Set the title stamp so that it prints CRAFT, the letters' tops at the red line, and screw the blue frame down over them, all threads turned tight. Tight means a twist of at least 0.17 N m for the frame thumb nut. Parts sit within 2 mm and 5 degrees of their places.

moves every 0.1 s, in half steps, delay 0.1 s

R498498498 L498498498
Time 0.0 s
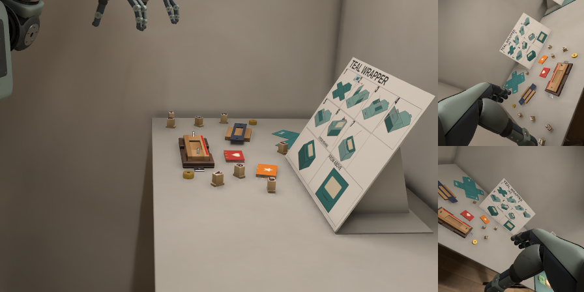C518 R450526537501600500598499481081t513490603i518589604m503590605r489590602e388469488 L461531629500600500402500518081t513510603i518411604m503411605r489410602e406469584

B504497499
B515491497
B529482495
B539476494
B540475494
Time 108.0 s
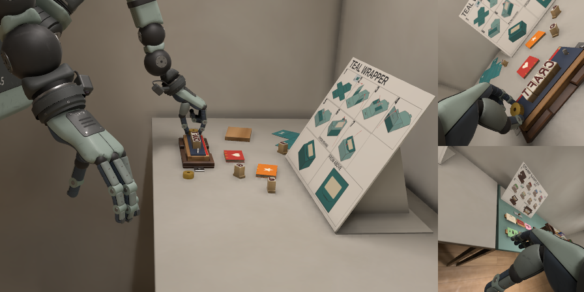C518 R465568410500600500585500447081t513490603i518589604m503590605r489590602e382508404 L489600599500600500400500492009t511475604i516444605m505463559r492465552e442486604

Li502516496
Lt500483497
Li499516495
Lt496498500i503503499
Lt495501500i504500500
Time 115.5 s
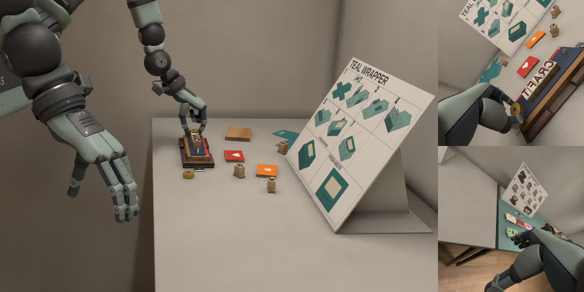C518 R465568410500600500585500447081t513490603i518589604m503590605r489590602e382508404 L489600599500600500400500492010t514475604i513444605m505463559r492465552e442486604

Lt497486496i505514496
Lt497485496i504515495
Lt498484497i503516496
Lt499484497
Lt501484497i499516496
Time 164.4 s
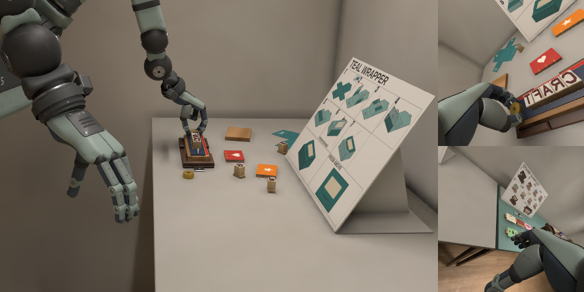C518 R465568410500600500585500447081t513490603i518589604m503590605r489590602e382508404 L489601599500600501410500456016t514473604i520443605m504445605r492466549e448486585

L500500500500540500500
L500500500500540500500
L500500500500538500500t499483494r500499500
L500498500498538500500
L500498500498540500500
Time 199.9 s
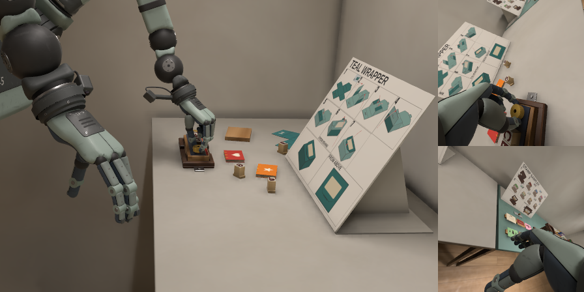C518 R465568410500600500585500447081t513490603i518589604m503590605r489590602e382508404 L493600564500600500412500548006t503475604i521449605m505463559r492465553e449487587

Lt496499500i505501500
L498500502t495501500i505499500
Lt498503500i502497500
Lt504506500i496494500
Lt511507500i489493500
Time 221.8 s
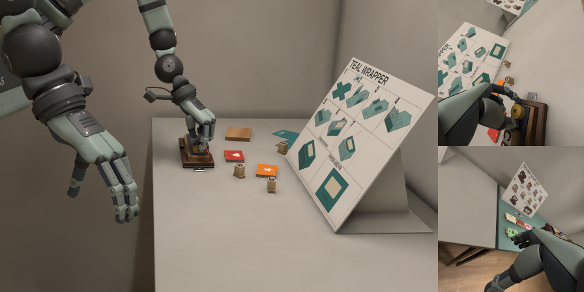C518 R465568410500600500585500447081t513490603i518589604m503590605r489590602e382508404 L493600564500600500412500548007t498475604i527448605m505463559r492465553e449487587

Lt514505500i488496500
Lt509498499i493502499
Lt504490498i499510498
Lt501485497i501515497
Lt497486497i502514497
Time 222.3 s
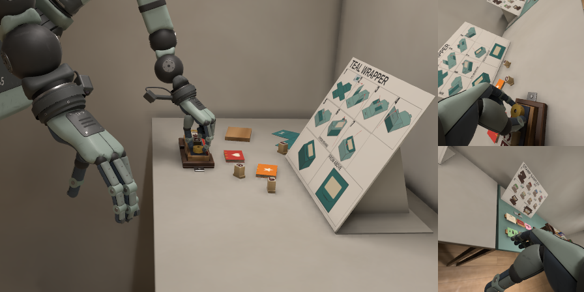C518 R465568410500600500585500447081t513490603i518589604m503590605r489590602e382508404 L493600564500600500412500548012t514478604i513444605m505463559r492465553e449487587

Li502514496
hold
Lt497486496i503514495
Lt497485496i504514495
Li504515495
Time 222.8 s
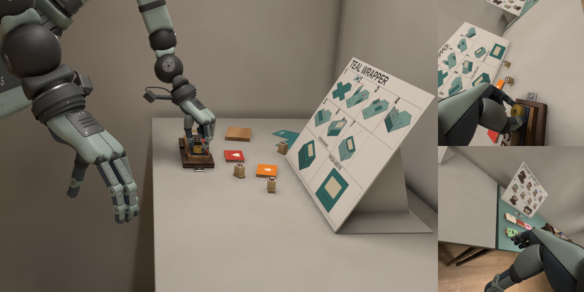C518 R465568410500600500585500447081t513490603i518589604m503590605r489590602e382508404 L493600564500600500412500548010t511477604i515446605m505463559r492465553e449487587

Lt498483497i503515496
hold
Lt501483497i499515495
Lt496497500i503503500
Lt495499500i504500500
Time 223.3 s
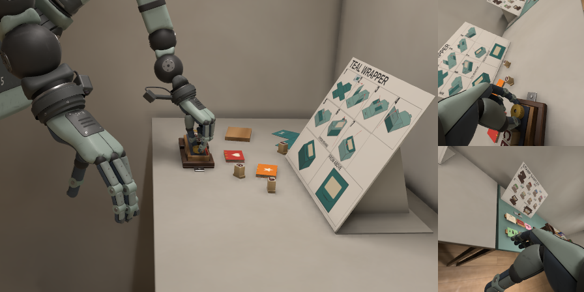C518 R464568410500600500585500447081t513490603i518589604m503590605r489590602e382508404 L493600564500600500412500548005t503474604i523450605m505463559r492465553e449487587

Lt495501500i505499500
Lt498502499i501497499
Lt505506500i495494500
Lt512507500i488493500
Lt515506500i487494500
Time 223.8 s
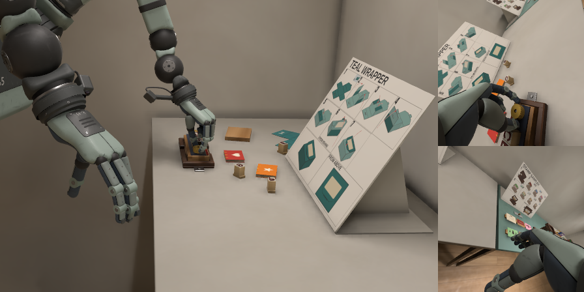C518 R465568410500600500585500447081t513490603i518589604m503590605r489590602e382508404 L493600564500600500412500548011t501477604i524445605m505463559r492465553e449487587

Lt511501499i491499499
Lt506494499i497507499
Lt502487497i501514497
Lt501485497i502515497
Lt498487497i502514496
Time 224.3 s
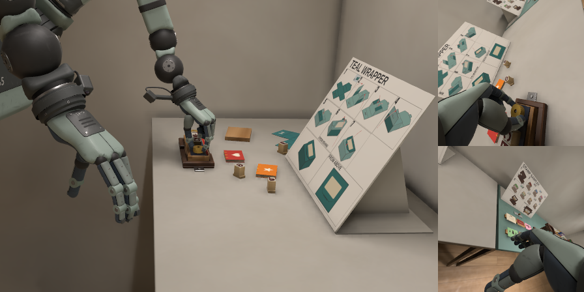C518 R465568410500600500585500447081t513490603i518589604m503590605r489590602e382508404 L493600564500600500412500548011t513477604i514446605m505463559r492465553e449487587

Lt497487497
Lt497486496i502514495
Lt497485496i503514495
Li504515495
Lt498484497
Lt499483497i502515495
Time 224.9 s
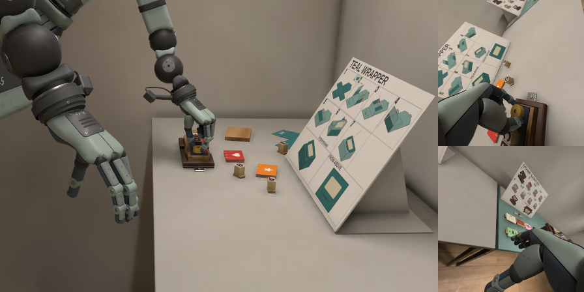C518 R465568410500600500585500447081t513490603i518589604m503590605r489590602e382508404 L493600564500600500412500548009t508476604i518447605m505463559r492465553e449487587

Li500516495
Lt502483497
Lt495498500i503501500
Lt494501500i504498500
Lt496502500i503497500
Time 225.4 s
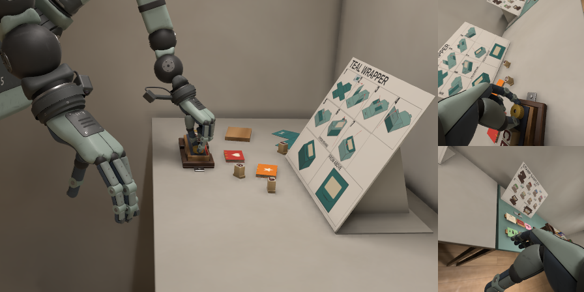C518 R465568410500600500585500447081t513490603i518589604m503590605r489590602e382508404 L493600564500600500412500548005t501474604i525450605m505463559r492465553e449487587

Lt502505500i498495500
Lt510507500i491493500
Lt515507500i487494500
Lt513503499i489497500
Lt507497499i494504499
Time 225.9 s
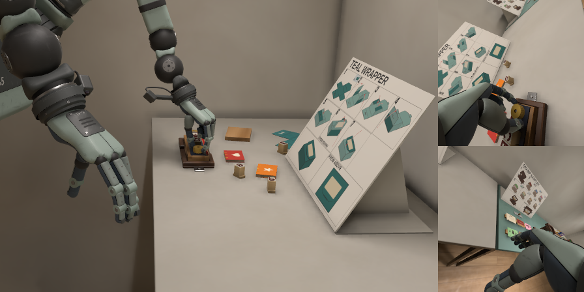C518 R465568410500600500585500447081t513490603i518589604m503590605r489590602e382508404 L493600564500600500412500548016t509481605i516442605m505463559r492465553e449487587

Lt503489498i499511498
Lt501485497i502515497
Lt498486497i502515496
Lt497487497
Lt497487496i503514495
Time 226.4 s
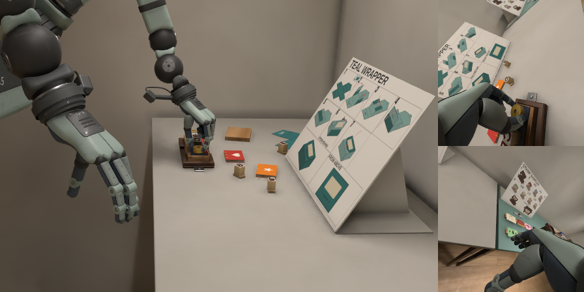C518 R465568410500600500585500447081t513490603i518589604m503590605r489590602e382508404 L493600564500600500412500548011t513477604i513445605m505463559r492465553e449487587

Lt497486496i504515495
Lt497485496i504515495
Lt498484497
Lt498483497i501515495
Li501516495
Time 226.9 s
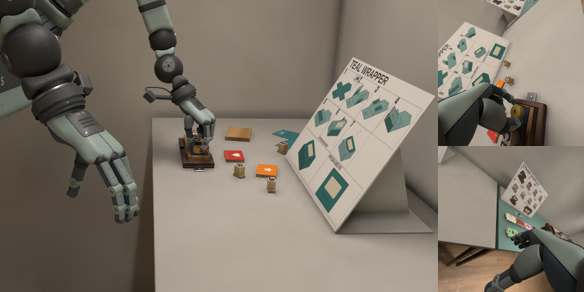C518 R465568410500600500585500447081t513490603i518589604m503590605r489590602e382508404 L493600564500600500412500548009t507476604i519447605m505463559r492465553e449487587

Lt501483497
Lt496497500i504503500
Lt495501500i503499500
Lt495502500i503498500
Lt500504500i500496500
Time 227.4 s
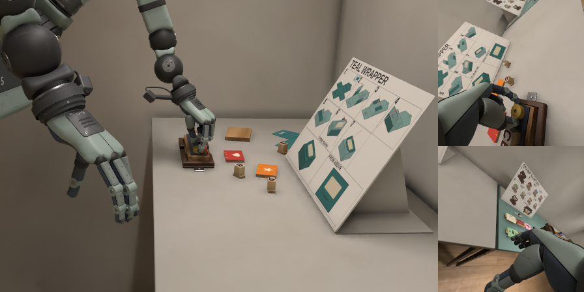C518 R465568410500600500585500447081t513490603i518589604m503590605r489590602e382508404 L493600564500600500412500548005t499473604i526449605m505463559r492465553e449487587

Lt507507500i494494500
Lt514507500i488493500
Lt514506500i487495500
Lt510500499i492501499
Lt504492498i497508498
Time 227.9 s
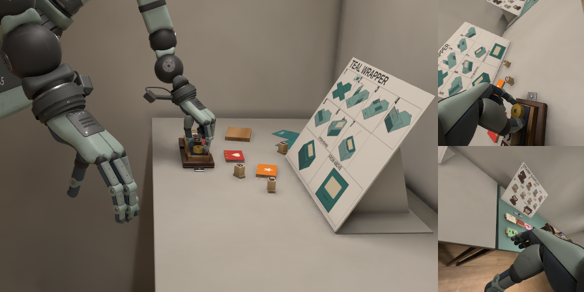C518 R465568410500600500585500447081t513490603i518589604m503590605r489590602e382508404 L493600564500600500412500548017t512481605i514442605m505463559r492465553e449487587

Lt501485497i501514497
Lt497486497i502515497
hold
Lt497487497
Li503514495
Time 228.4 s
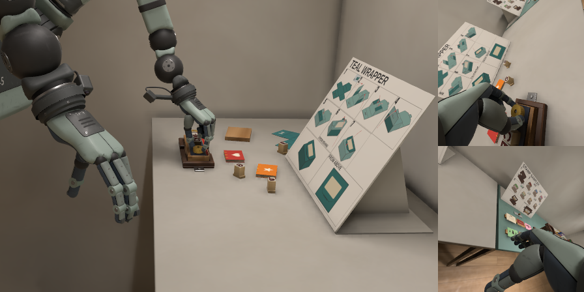C518 R465568410500600500585500447081t513490603i518589604m503590605r489590602e382508404 L493600564500600500412500548010t512477604i513446605m506463559r492465553e449487587

Lt498486496i504514495
Lt498485496
Lt498484497i503515496
Lt500483497
Lt501483498i501515496
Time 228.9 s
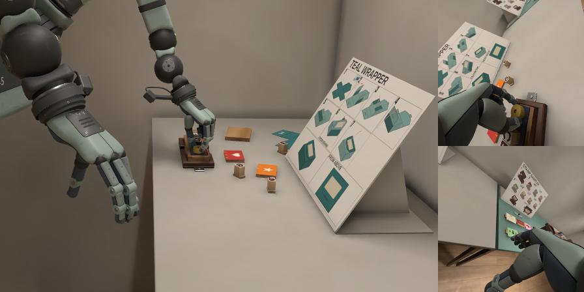C518 R465568410500600500585500447081t513490603i518589604m503590605r489590602e382508404 L493600564500600500412500548007t506475604i520448605m505463559r492465553e449487587

Lt496497500i504503499
Lt495499500i504501500
Lt495502500i504498500
Lt498503500i502497500
Lt504506500i496494500
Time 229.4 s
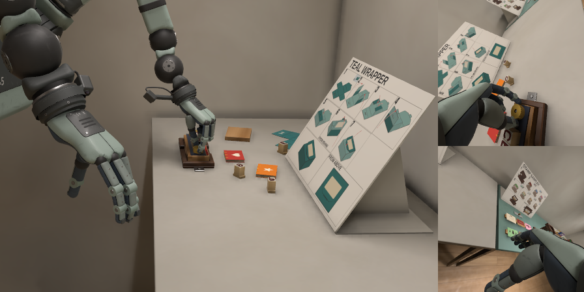C518 R465569410500600500585500447081t513490603i518589604m503590605r489590602e382508404 L493600564500600500412500548005t498474604i527449605m505463559r492465553e449487587

Lt511507500i490493500
Lt515506500i486494500
Lt512502499i490498499
Lt506495499i495505499
Lt502488497i500513497
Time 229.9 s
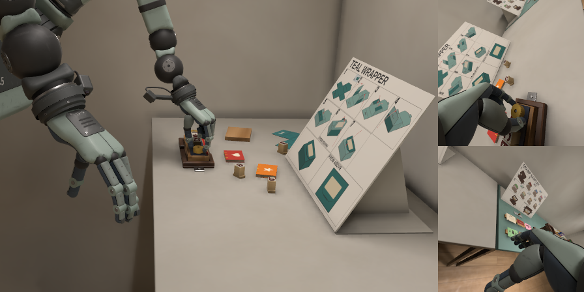C518 R465568410500600500585500447081t513490603i518589604m503590605r489590602e382508404 L493600564500600500412500548015t513480604i513442605m505463559r492465553e449487587

Lt501485497i502515497
Lt497487497i502514496
hold
Li503514496
L498500502t497486496
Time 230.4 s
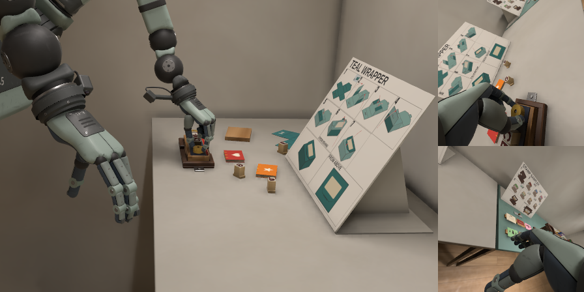C518 R465568410500600500585500447081t513490603i518589604m503590605r489590602e382508404 L493600564500600500412500548010t512477604i513446605m506463559r492465553e449487587

Lt497485496i504514495
Lt498484497i504515495
Lt499484497
Lt501484497i501515495
Lt503484497
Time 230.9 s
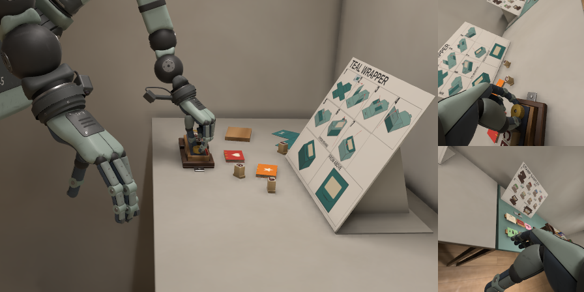C518 R465568410500600500585500447081t513490603i518589604m503590605r489590602e382508404 L493600564500600500412500548006t504474604i522449605m505463559r492465553e449487587

Lt496499500i502501500
Lt495502500i503498500
Lt496503500i503497500
Lt501505500i499495500
Lt508507500i492493500
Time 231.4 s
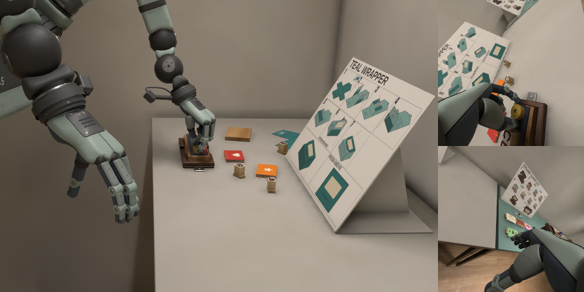C518 R465568410500600500585500447081t513490603i518589604m503590605r489590602e382508404 L493600564500600500412500548006t498474604i527449605m505463559r492465553e449487587

Lt514507500i487493500
Lt514505500i488496500
Lt509498500i493503500
Lt504490498i499510498
Lt501485497i501515497
